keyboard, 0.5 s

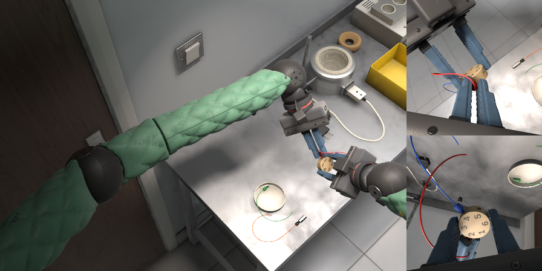R 255 1007 532, -40 70 59, -51 36 -78, 39. L 236 985 558, 40 70 -59, -85 53 4, 8. Camera 1190, -5 85 53, 100 6 0

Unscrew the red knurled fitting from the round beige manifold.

R> x10 L> k11 q20 j17 x8
